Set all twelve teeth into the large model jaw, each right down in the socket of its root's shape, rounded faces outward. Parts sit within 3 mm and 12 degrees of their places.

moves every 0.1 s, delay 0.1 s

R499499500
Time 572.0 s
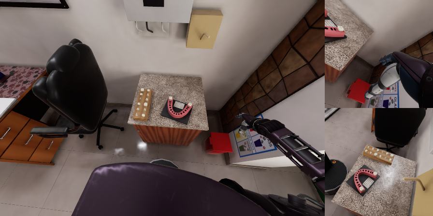C559 R611649314500600500521500598081t513490603i518589604m503590605r489590602l476588586e611580229 E512559

Rm500499500
Ri498500500m500484499r500491501l500498501
Ri496500500m500463488r500464495l502480506
Ri496500500m501452468r502446473l505455497
Ri497500500m502463463r502455456l506448474
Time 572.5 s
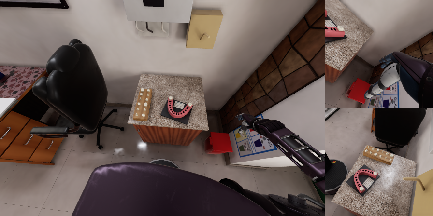C559 R611649314500600500521500598074t513490603i515589604m503564600r489567602l477577590e611579229 E512559

Rm502483472l504465460
hold
Rm500498494l500499486
Rm500500496r500500498l501500498
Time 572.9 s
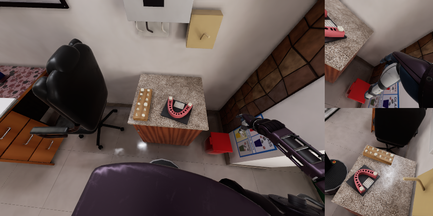C559 R611649314500600500521500598061t513489603i513589604m505537566r491533560l482532553e611579229 E512559

Rr500500498l501500498 B501502503
B503507512
Rm500500499r500500498l500500499 B507514523
Rl500500499 B510520535
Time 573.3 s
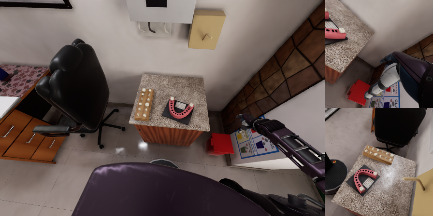C558 R611649314500600500521500598061t513489603i513589604m505537563r491533558l483532551e610580229 E512559

R496500503 B512527546
Rr500500499 B514533555
Rl500501500 B517537562
Rr500501499 B518541569
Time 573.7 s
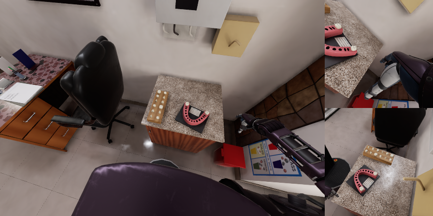C559 R610649314500600500521500598061t513489603i513589604m505537562r491533556l482532550e612580225 E512559

B519544574
B519546577
B519546578
B519546577
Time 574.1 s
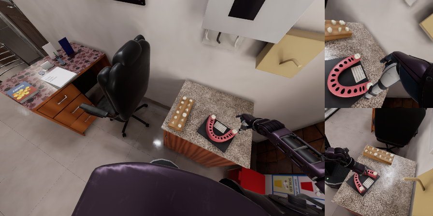C559 R611650314500600500521500598061t513489603i513589604m505537562r491534556l482533550e613580223 E512559

B519543573
B518541568
B516537562
B514532555
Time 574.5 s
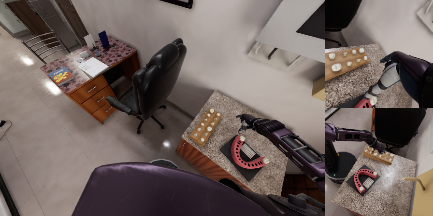C559 R611650314500600500521500598061t513489603i513589604m505537562r491534556l482533550e613580224 E512559

B512526545
B510521535
B506514524
B503507512
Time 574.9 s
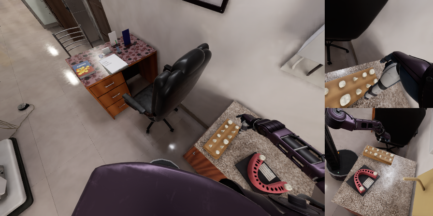C559 R612649313500600500521500598061t513489603i513589604m505537562r491534556l482533550e612579227 E512559

hold
hold
hold
hold
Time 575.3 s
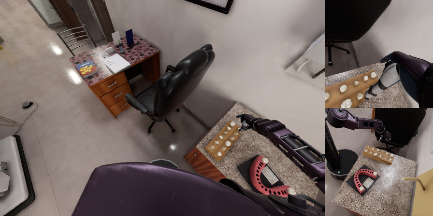C559 R611650314500600500521500598061t513489603i513589604m505537562r491534556l482533550e611579229 E512559

hold
hold
hold
hold
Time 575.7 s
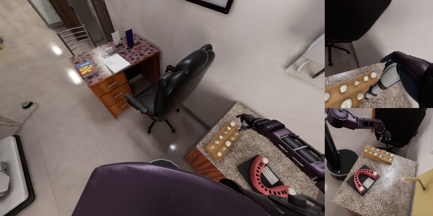C559 R611649314500600500521500598061t513489603i513589604m505537562r491534556l482533550e611580229 E512559

hold
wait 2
Re501501499
R499499500e502502499
Re503503498
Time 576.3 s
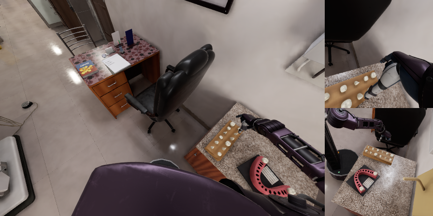C559 R611649314500600500521500598061t513489603i513589604m505537562r491534556l482533550e611579229 E512559

R499498500
Re503503498
Re503505498
Re503506498
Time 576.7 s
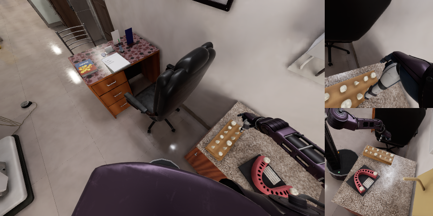C559 R611645314500600500521500598061t513489603i513589604m505537562r491534556l482533550e612577229 E512559

Re503505498
Re503506498
Re504507498
Re504507498
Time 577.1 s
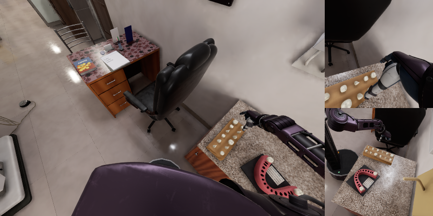C559 R611639314500600500521500598061t513489603i513589604m505537562r491534556l482533550e613573228 E512559

Re503508497
Re503508497
R499499500e503509497
Re503510497
